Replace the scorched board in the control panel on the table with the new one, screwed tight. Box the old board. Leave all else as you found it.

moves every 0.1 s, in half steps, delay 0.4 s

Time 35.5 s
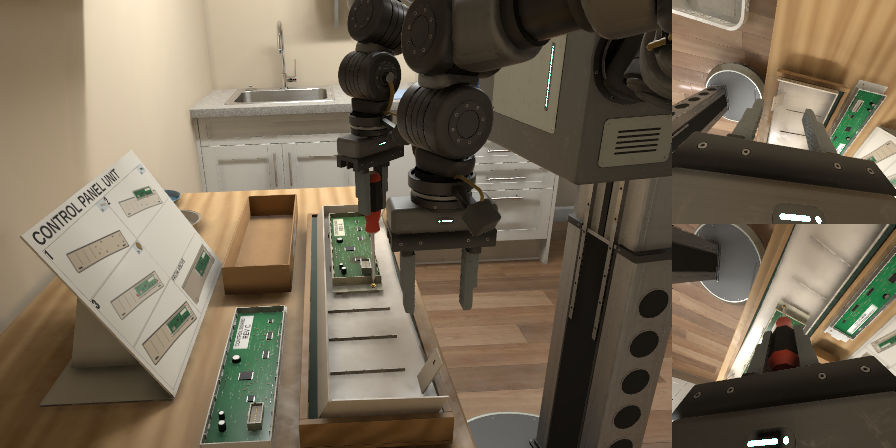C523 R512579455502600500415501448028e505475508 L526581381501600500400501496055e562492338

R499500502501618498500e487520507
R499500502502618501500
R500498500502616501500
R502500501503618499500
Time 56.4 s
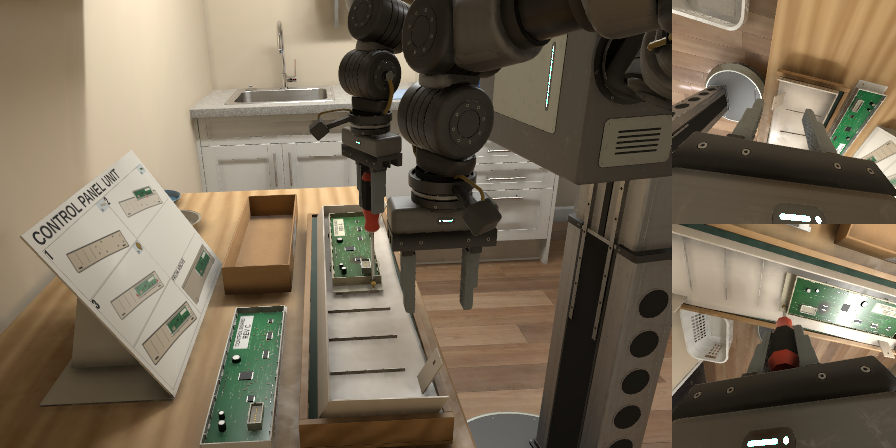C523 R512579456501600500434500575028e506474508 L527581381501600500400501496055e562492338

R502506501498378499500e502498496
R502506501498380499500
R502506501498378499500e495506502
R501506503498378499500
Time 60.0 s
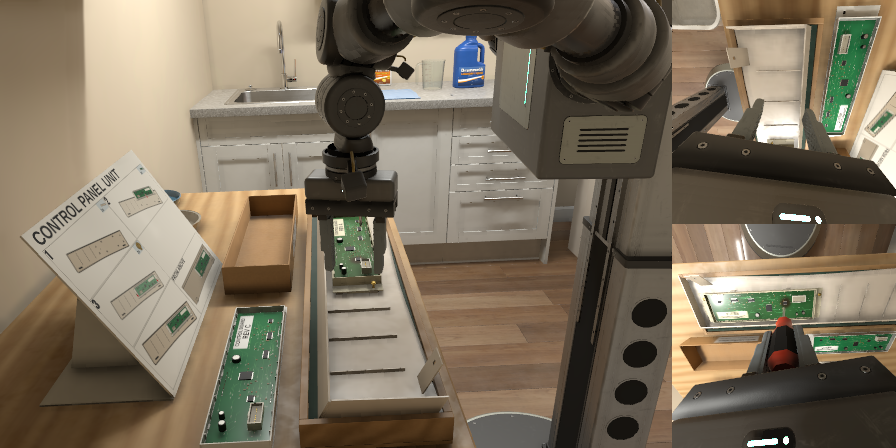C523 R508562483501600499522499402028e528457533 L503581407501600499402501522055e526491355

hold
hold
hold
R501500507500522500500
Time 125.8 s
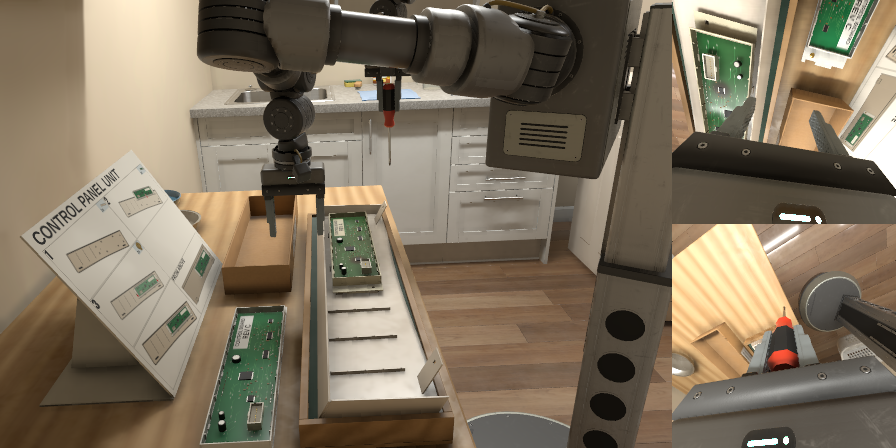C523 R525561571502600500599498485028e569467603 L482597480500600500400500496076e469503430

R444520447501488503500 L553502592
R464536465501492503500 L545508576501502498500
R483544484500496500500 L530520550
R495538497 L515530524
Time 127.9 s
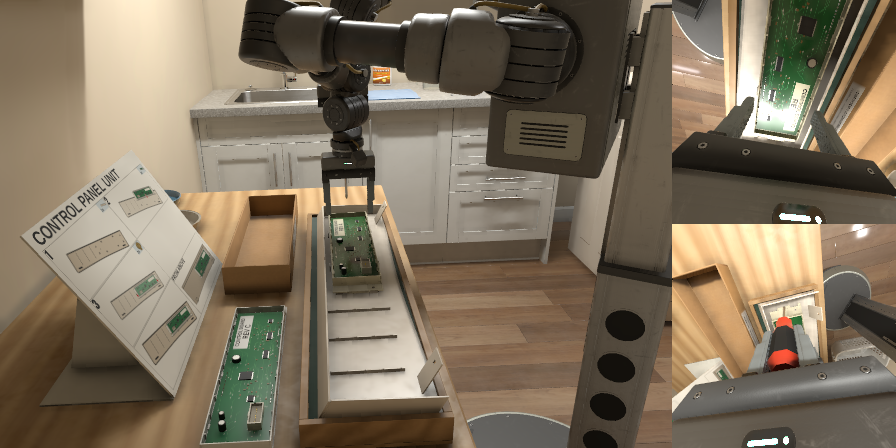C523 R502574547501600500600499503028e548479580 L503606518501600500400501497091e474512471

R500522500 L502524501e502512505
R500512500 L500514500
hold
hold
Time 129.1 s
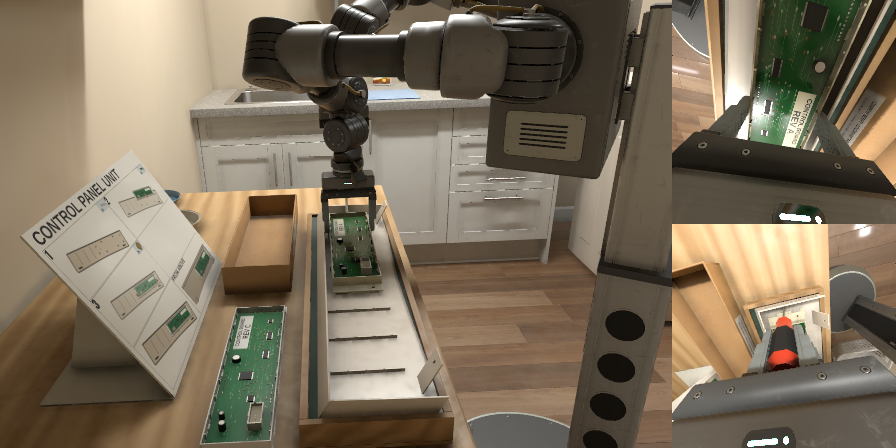C523 R502584547501600500600499504028e546485581 L503615518501600500400501496088e474517473

hold
R500514500500500500500
hold
hold
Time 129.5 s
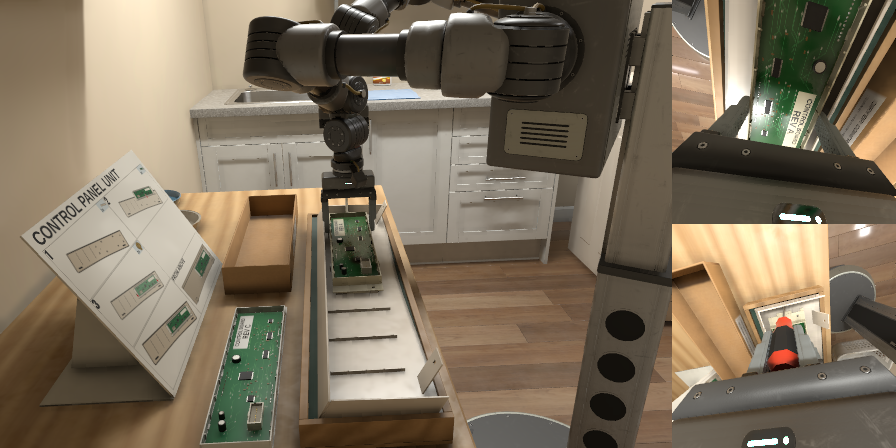C523 R502584547501600500600499504028e545485581 L503615518501600500400501496088e474517473

L498500499
L498496499
L498492499
L498490499
L498486499
L498484499
L498486499
L497490501
L497490501
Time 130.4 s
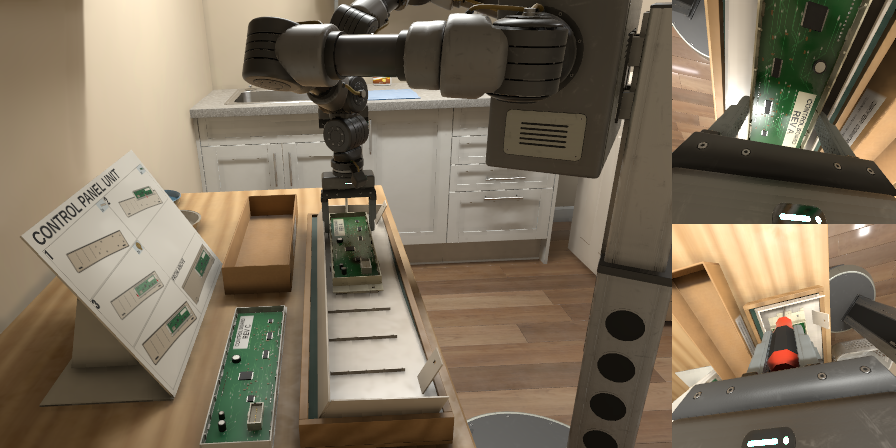C523 R502584547501600500600499504028e545485581 L503615518501600500400501496088e474517472

L499490502
R500514500500500500500
L500496500496500500500
L498498499
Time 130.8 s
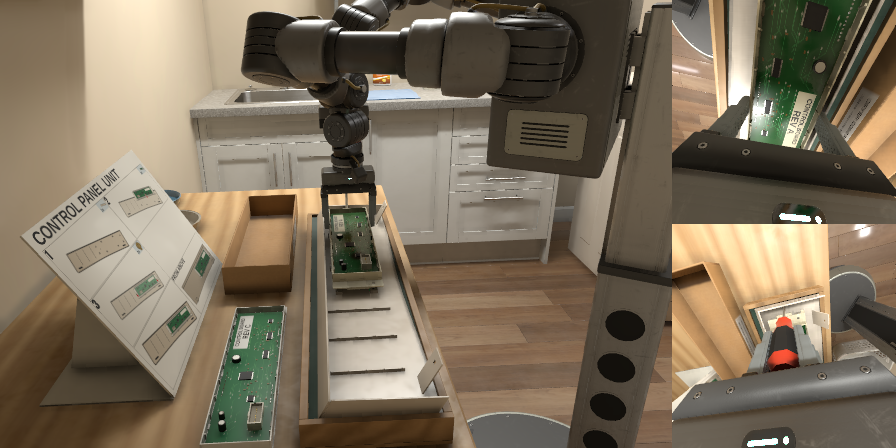C523 R502584547501600500600499504028e545485581 L503612518501600501400501496088e474515471

L497500501
R500510500
R500488500
R500462500 L499494502
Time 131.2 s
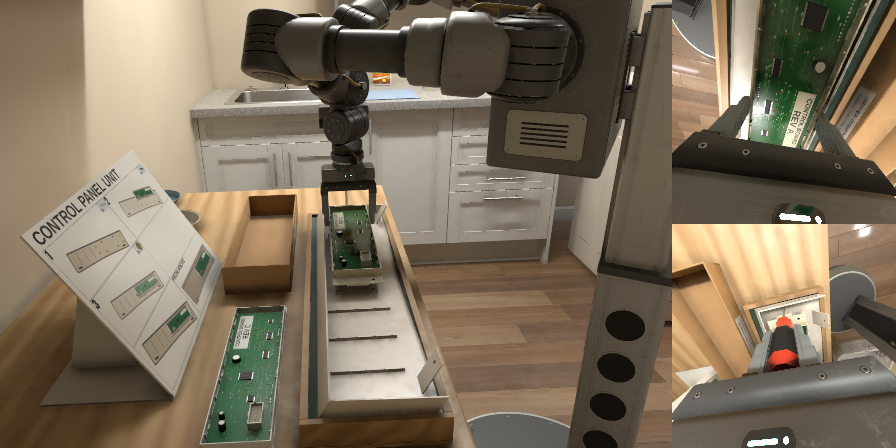C523 R502584547501600500600499504028e545485581 L503611518501600500400501496088e474514472

R498430499 L499472502
R504412502 L494452503
R521410516 L468456517
R540422535e549440531 L437474532
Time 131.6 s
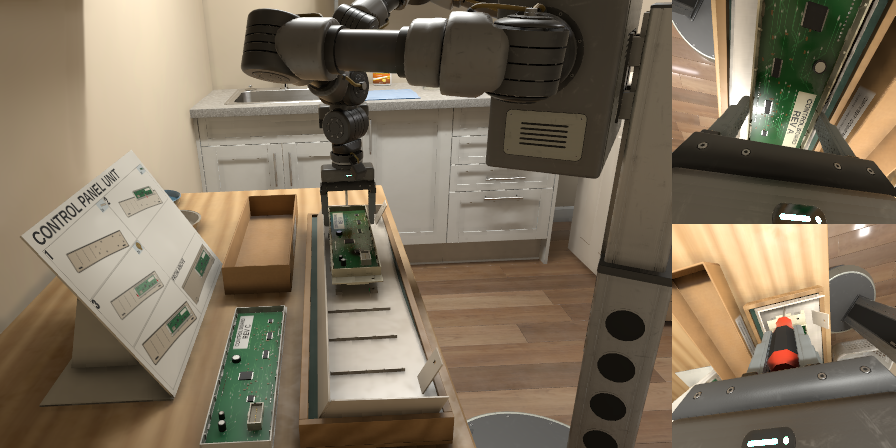C523 R502582547501600500600499504028e546483581 L503611518501600500400501496088e474514472

R557456558e558454556 L415488548
R575486576e563476577 L402496556
R585502584e567488586 L398500559501498503500
R587502583 L399498557501498503500
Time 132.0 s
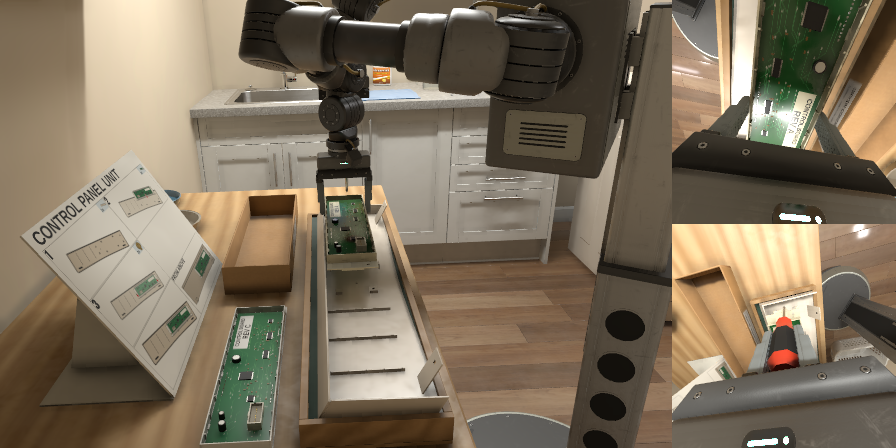C523 R504564549500600500600500504028e554470584 L498603521501600500400501496088e474508471

R586500577 L401498554
R586500577 L405500551
R585502579e585498566 L417506544
R586502580e591500560 L435514538
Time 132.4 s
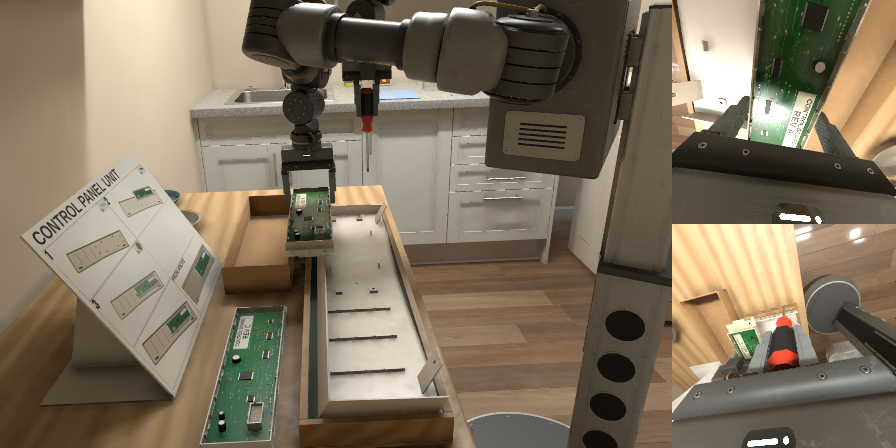C523 R520560566501600500600499504028e569466602 L476602532501600500400501496088e477508478

R585500579e592504553 L462524525
R579500574 L486532509
R569500562 L498522499
R557500551
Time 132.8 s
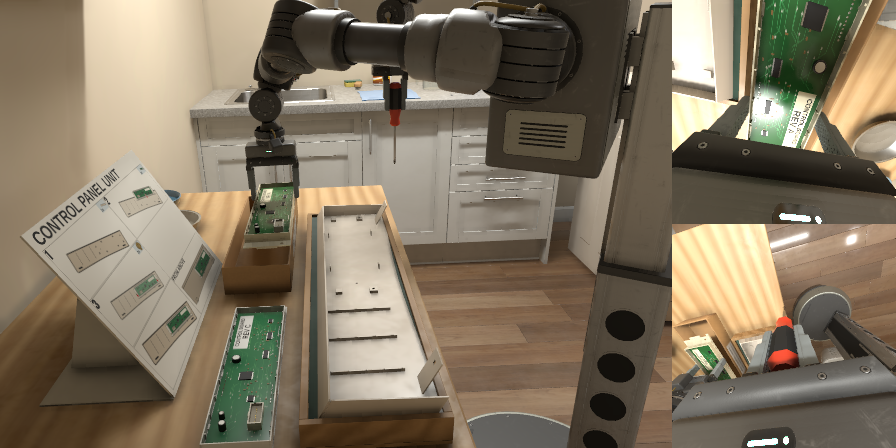C523 R538561583501600500600499504028e588466618 L457603542501600500400501496088e486514493

R545498540
R532500529
R518500517
hold
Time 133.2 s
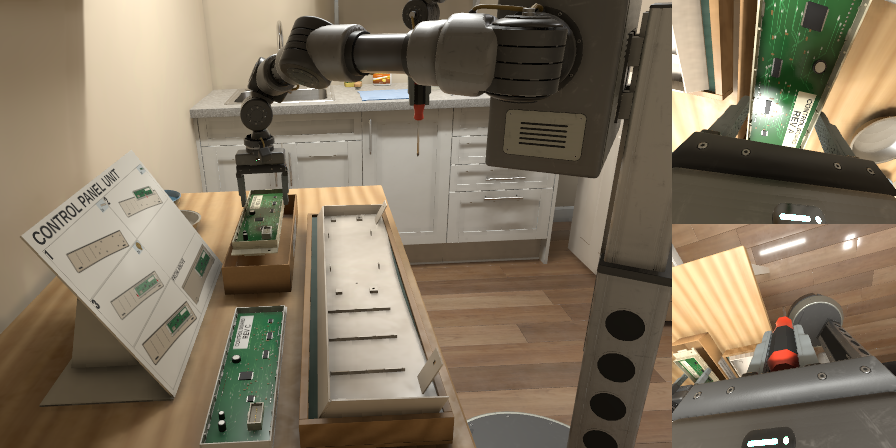C523 R554561599501600500600499504028e606469628 L453608545500600500400500496088e488519496

hold
hold
hold
hold
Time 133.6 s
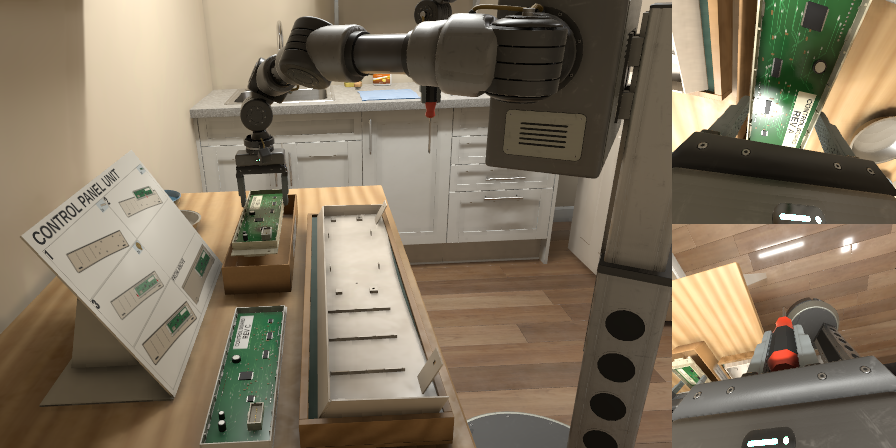C523 R560561605501600500600499504028e612470630 L453608545500600500400500496088e488519496

hold
hold
hold
L502498496
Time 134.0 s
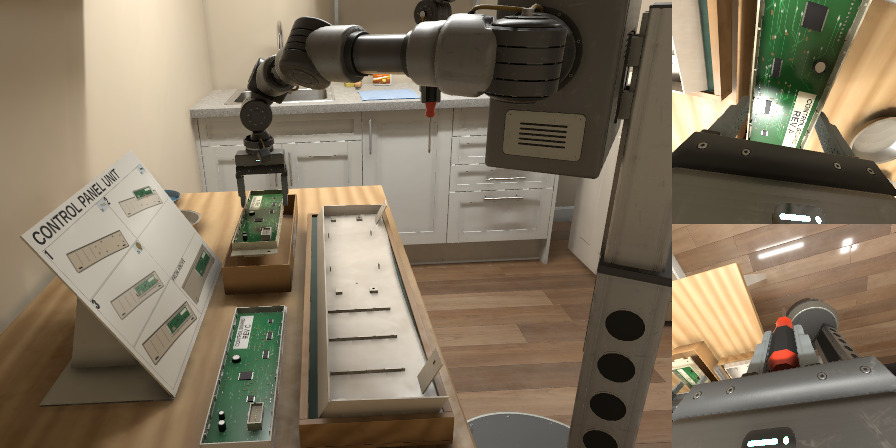C523 R560561605501600500600499504028e612470630 L453609545500600500400500496088e488519496

hold
hold
hold
L503518499
L503536499
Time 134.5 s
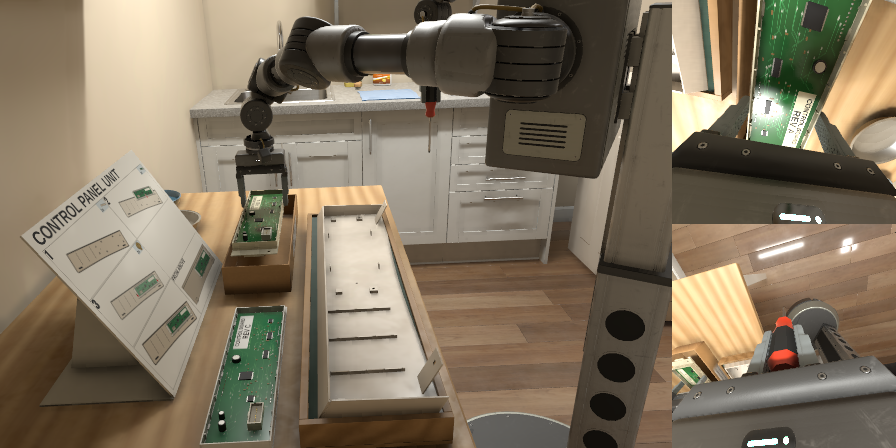C523 R560561605501600500600499504028e612470630 L453609544500600500400500496088e488519496

L503544499
L500542500
L503538499
L504528497e504514500
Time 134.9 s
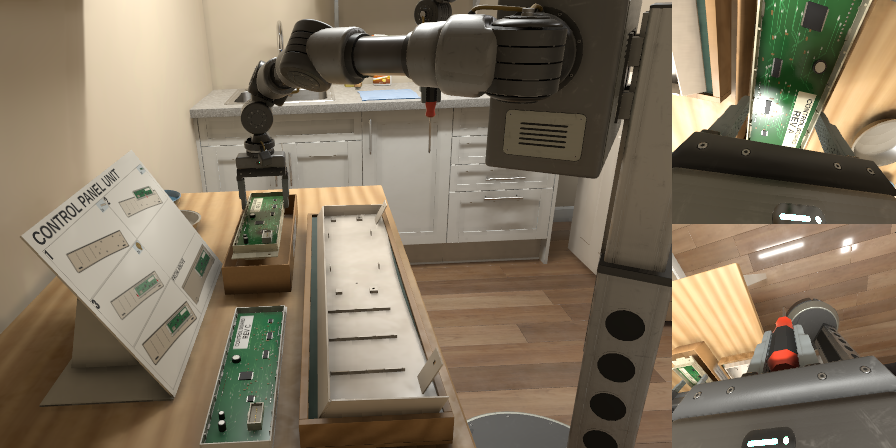C523 R560561604501600500600499504028e612470630 L454612544501600500400501496088e488520496

Re499494497 L501514498e499502497
Le502504501
Re498496499 Le502508501
Re497496501
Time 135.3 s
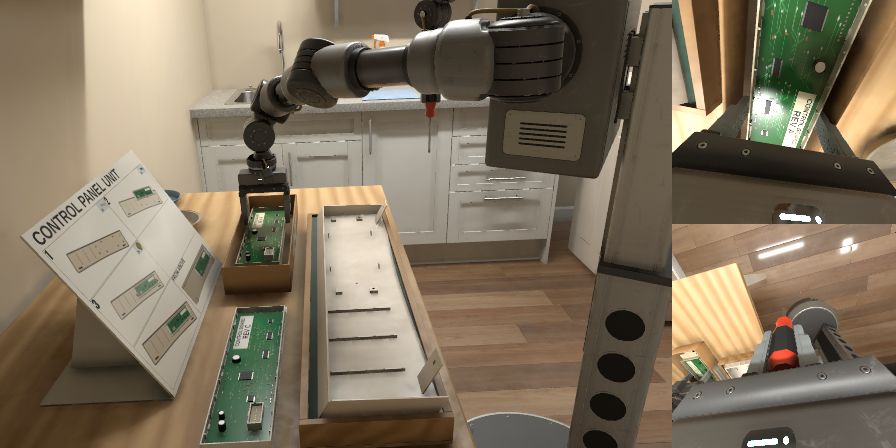C523 R560561605501600500600499504028e612470630 L453620545500600500400500496088e491528499

L502508496498500495500
hold
hold
hold
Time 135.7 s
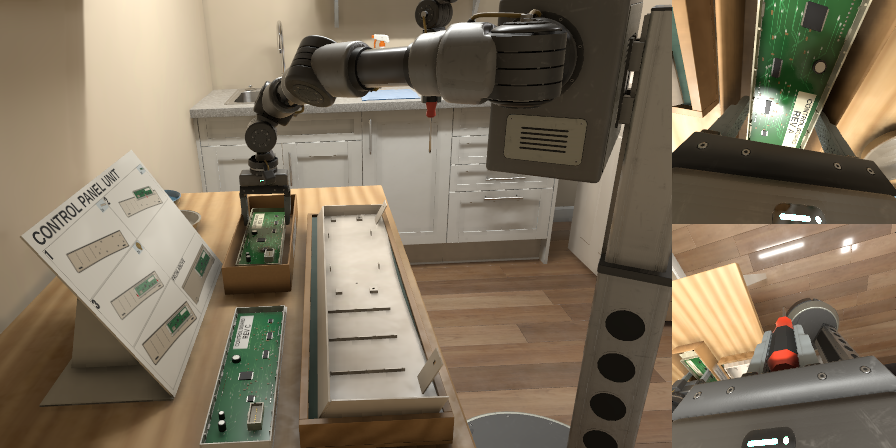C523 R560561604501600500600499504028e612470629 L453621545498600500400498496088e490527498

hold
L505494496
L505482496
L501482498
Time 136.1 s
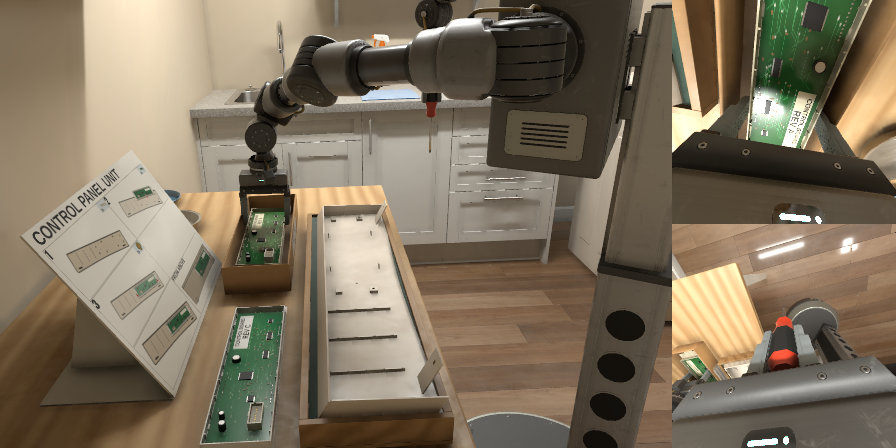C523 R560561604501600500600499504028e612470629 L453621545498600500400498495088e490527498

hold
L505496498
L508498498
L505504498
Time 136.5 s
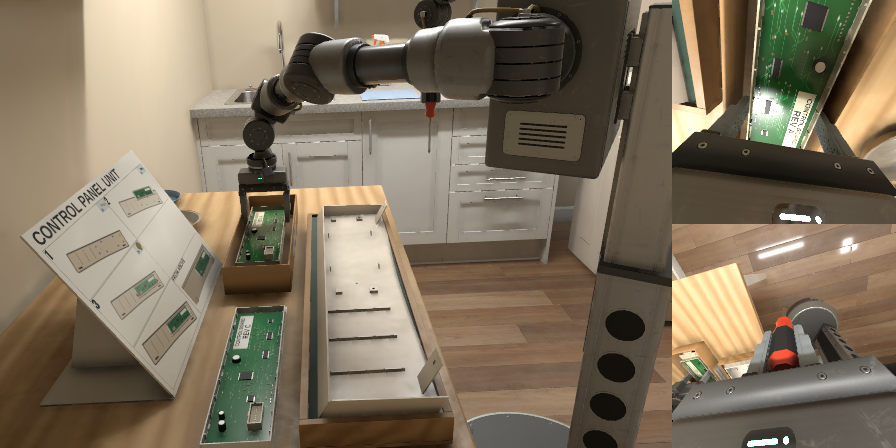C523 R560561605501600500600499504028e612470629 L453619545500600500400500496088e489525498

L503510499
L501514498
L503514499
hold
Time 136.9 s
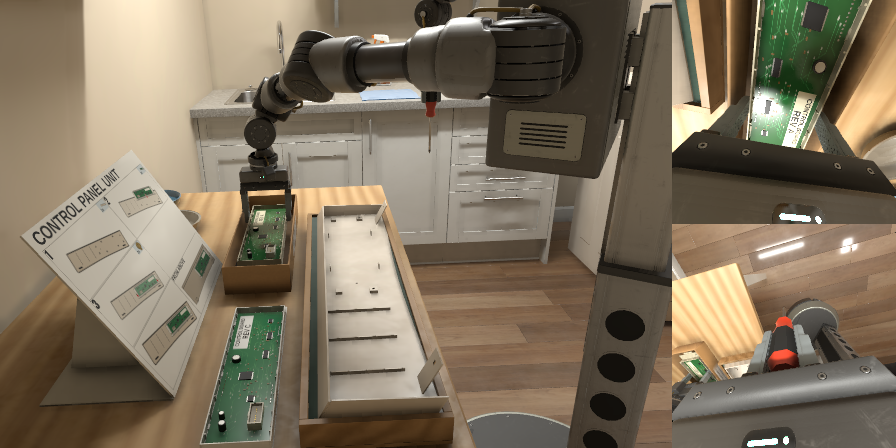C523 R560561605501600500600499504028e612470629 L454619545500600500400500496088e489525497

L501500498
hold
hold
L501510498
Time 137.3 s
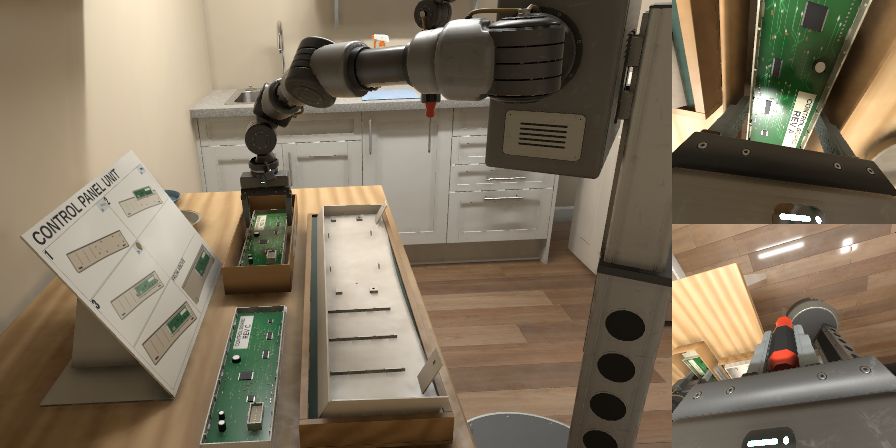C523 R560561605501600500600499504028e612470629 L455622545500600500400500496088e490528498

L501520498
L501516498
hold
hold
hold
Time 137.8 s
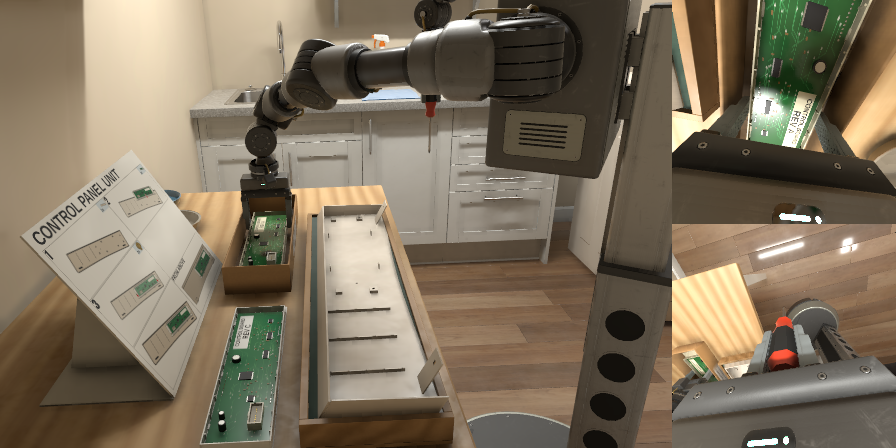C523 R560561604501600500600499504028e612470629 L455624545500600500400500496088e490529498

L498500499
hold
L500500500
hold
hold
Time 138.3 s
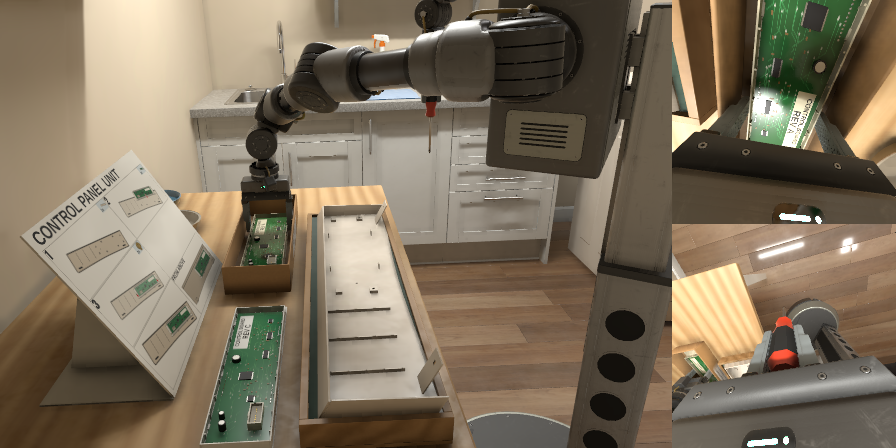C523 R560561604501600500600499504028e612470629 L454625545500600500400500496088e491530499

hold
L501500498500500500510
L501500498500500500504
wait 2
L500488500
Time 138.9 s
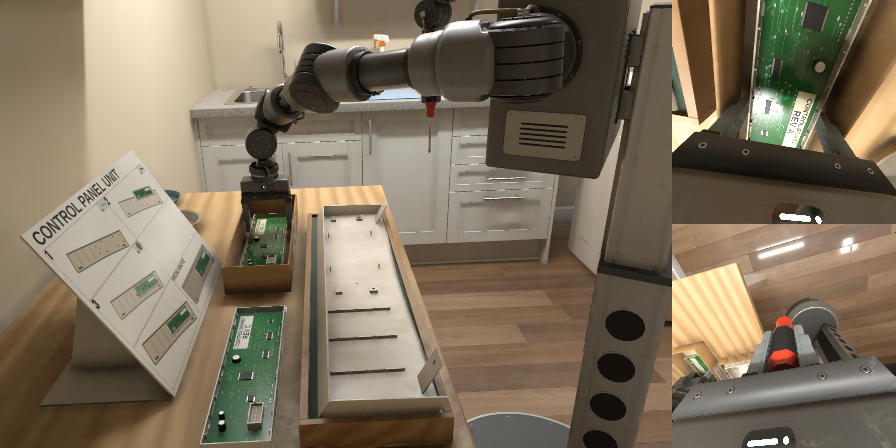C523 R560561605501600500600499504028e612470629 L454625545500600500400500496088e491530499

L500466500
L501442498
L502424496
L501416498
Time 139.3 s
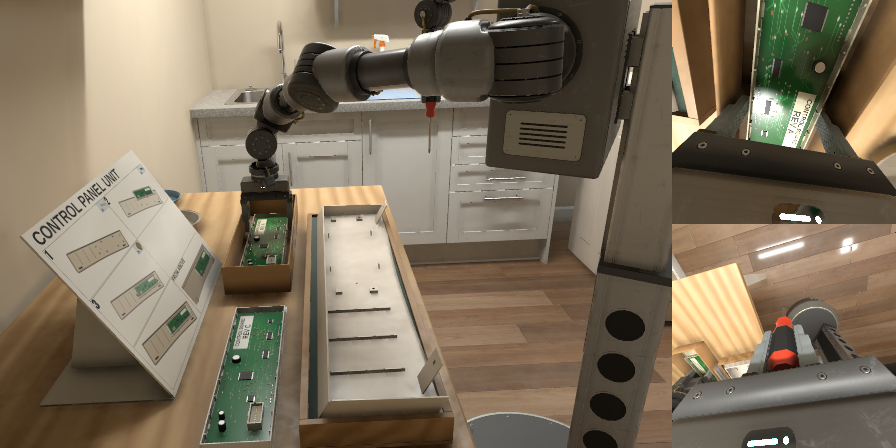C523 R560561605501600500600499504028e612470629 L454624544500600500400500496092e491529499

L501418498
L503432499
L500448500
L500468500
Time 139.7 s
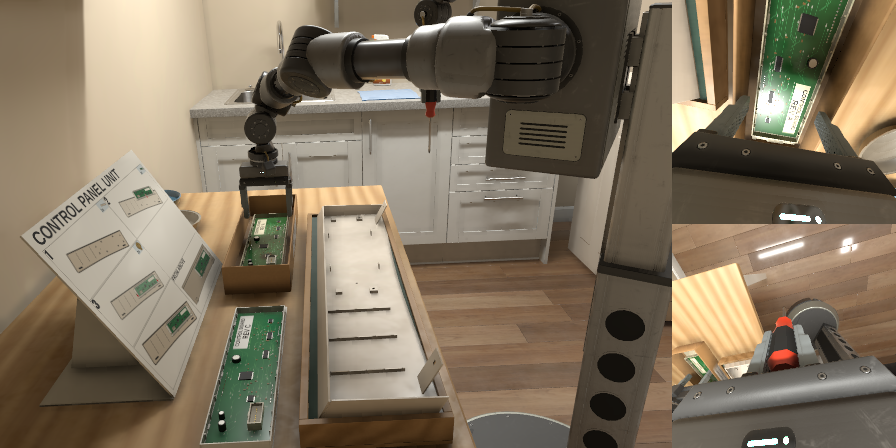C523 R560561605501600500600499504028e612470629 L454611544499600500400499496092e487517495

L500486500
hold
hold
hold
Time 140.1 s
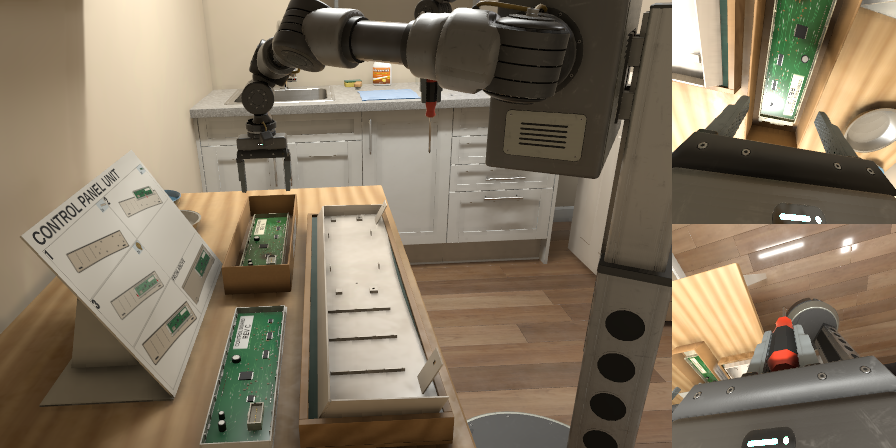C523 R560561605501600500600499504028e612470629 L455597545500600500400500496092e486509493

R499500502 L509494475
L517490450e459468433
R498498499 L522484430e452462411
L528482418e453468400
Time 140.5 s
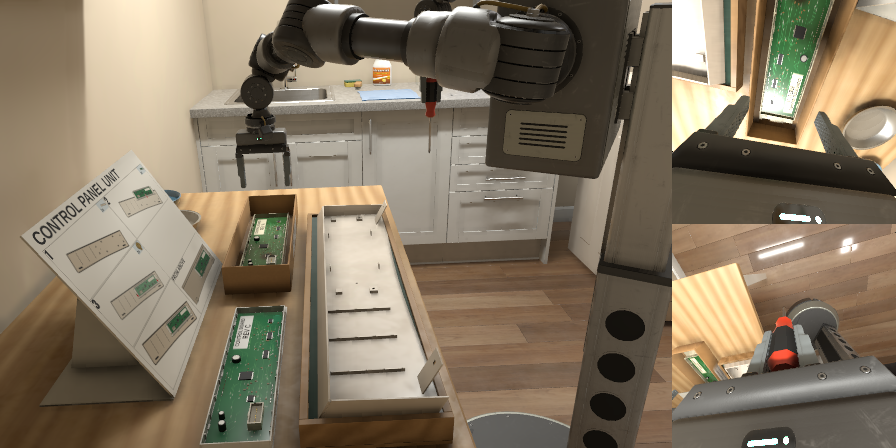C523 R560561605501600500600499504028e612470629 L455596545500600500400500496092e487509494

L533480404e457472393
L535478396e465472388
L537478393e472478387
L538478391e480478389
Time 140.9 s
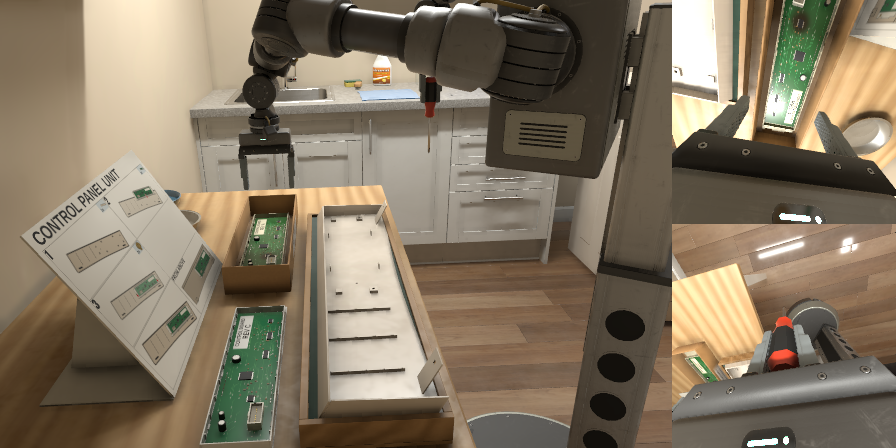C523 R560561605501600500600499504028e612470629 L459594533499600500400499496092e480504481

L539478389e488480391
L538478391e495484395
L536478394e501484396
L534478398e507484402
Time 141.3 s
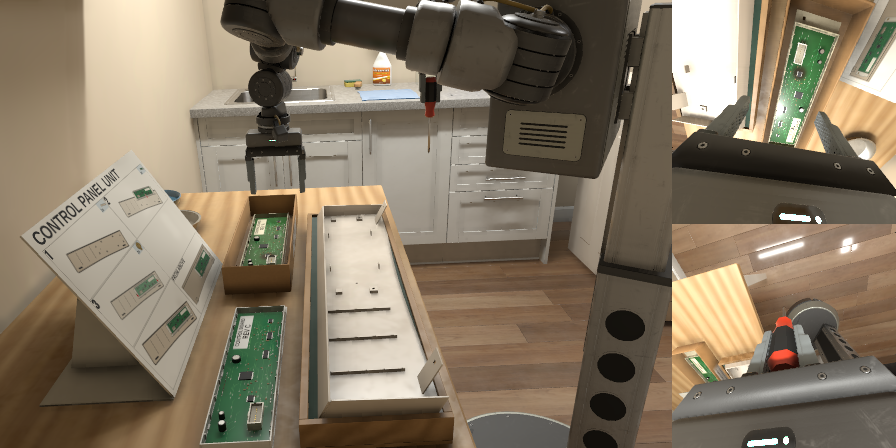C523 R560561605501600500600499504028e612470629 L468589508499600501400499496092e471497451

L530482410e515474417
L527486424e518472432
L519488442e514484448
L514492457
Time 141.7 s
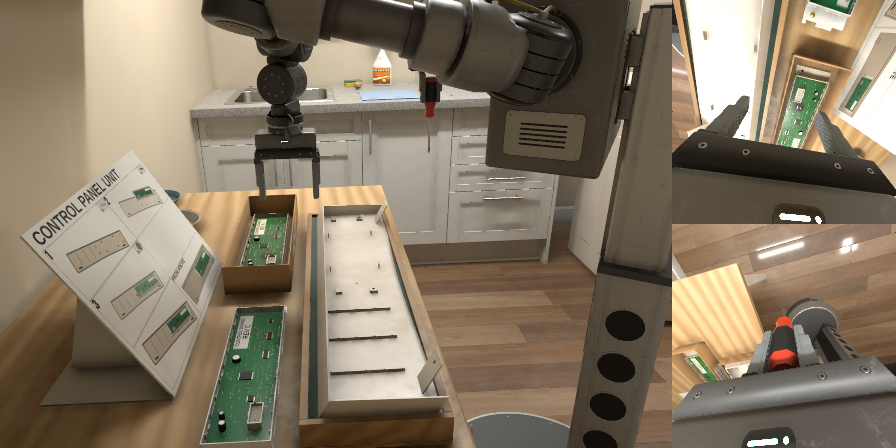C523 R560561605501600500600499504028e612470629 L476584485499600501400499496092e472493428

L508496477
hold
hold
hold
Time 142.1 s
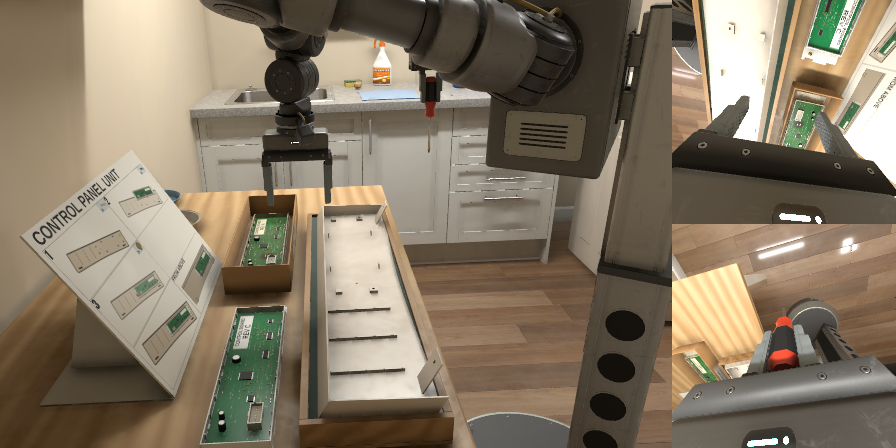C523 R560561605501600500600499504028e612470629 L481581472500600501400500496092e475490416

hold
hold
B500500505
B500500518
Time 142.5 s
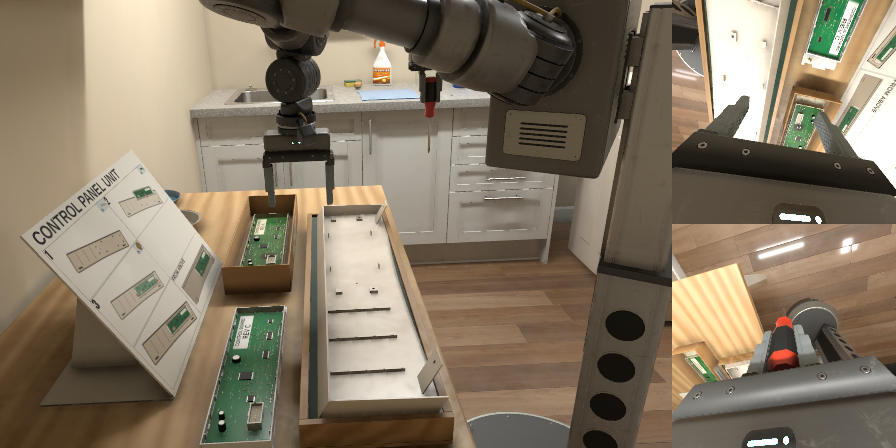C523 R560561605501600500600499504028e612470629 L481581471500600500400500496092e475490415

L499500497 B500500536
R497498496 B500500551
B500500559
R497498494 B500500558
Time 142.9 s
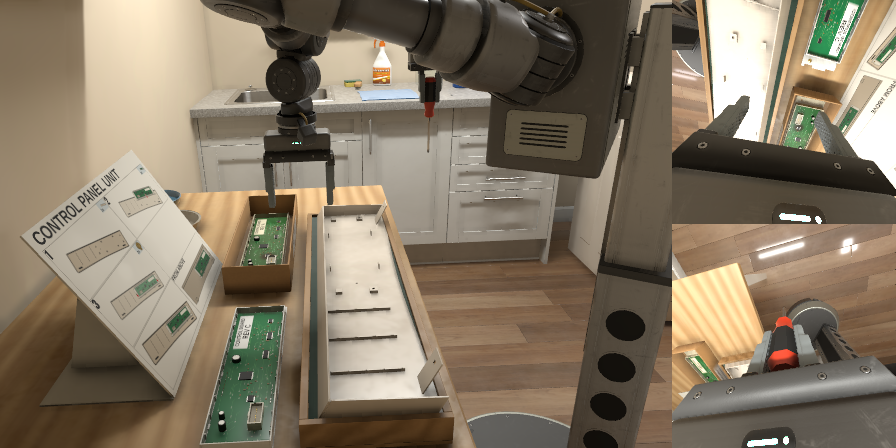C523 R557561604501600500600499506028e609470629 L482581469500600500400500494092e477490412

L501500498 B500500551
B500500538
R504500505 L503498504 B500500519
L502498505
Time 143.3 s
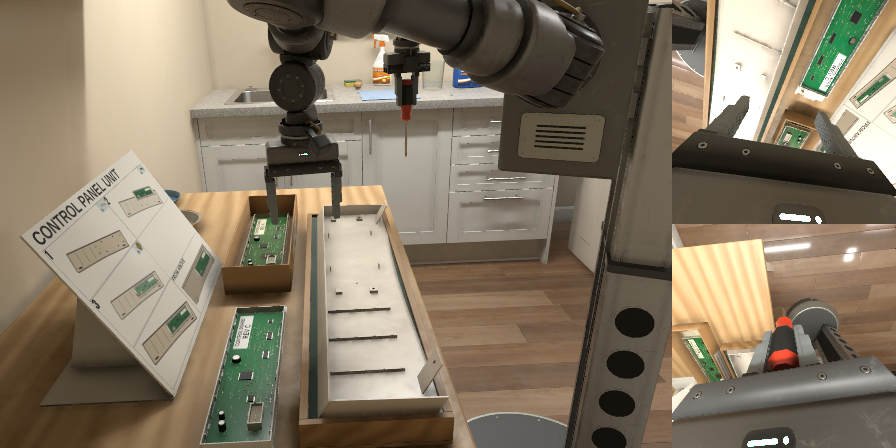C523 R538561593501600500597499522028e584470627 L486582447500600500403500477092e490490391

R502500505
hold
L500500500
hold
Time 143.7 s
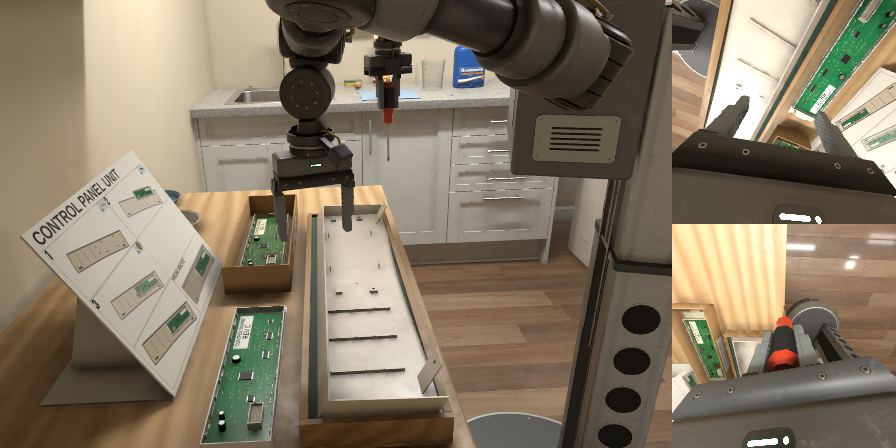C523 R530561587501600501596499529028e574470625 L489581438500600500405500470092e498490382

R501498498
hold
hold
hold
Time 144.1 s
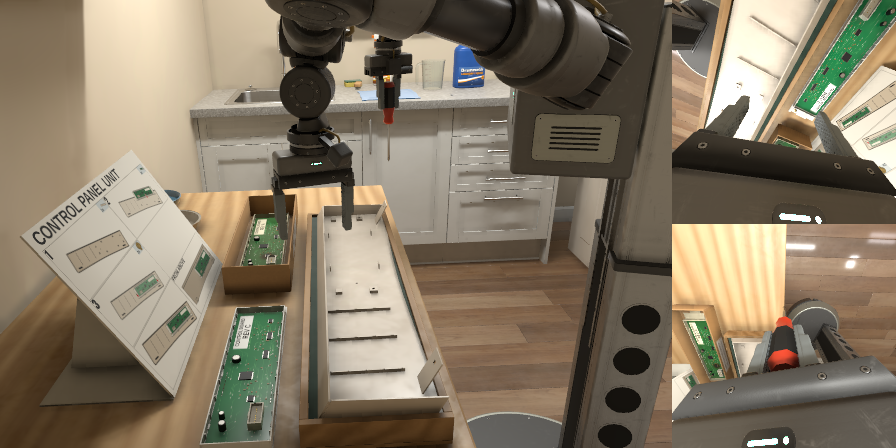C523 R530561588501600500596499529028e575470625 L489581439500600500404500470092e497490383

L486512488500504500505
L470526475500508500500
L459538467500512500500
L451546460500514500500
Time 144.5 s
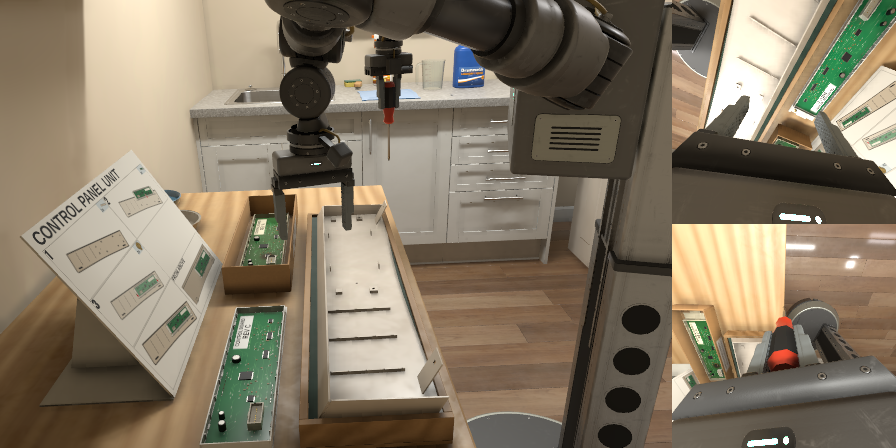C523 R531561588501600500596499529028e575470625 L489581439500600500404500470092e497490383

L440552455500516500500
L435556452500518500500
L438558451501518503500
L440558455501518503500
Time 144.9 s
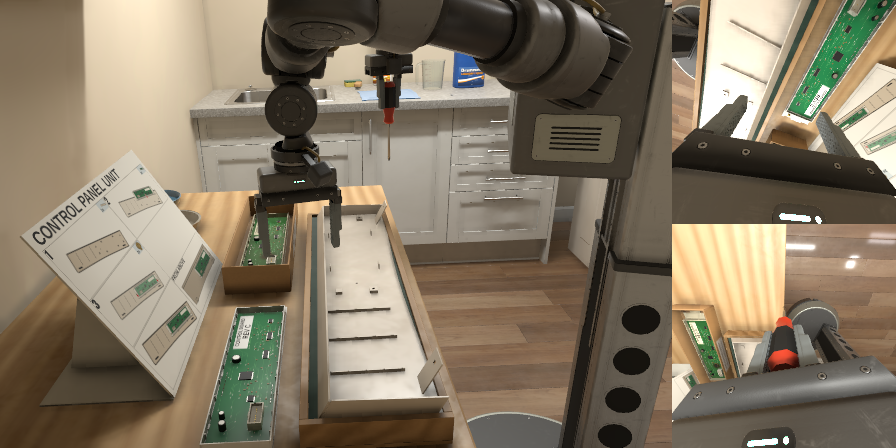C523 R531561588501600500596499529028e575470625 L482588433500600500403500477097e497494380

L454556464499514502500e495542497
L469552477499508502500
L485546490
L496538498
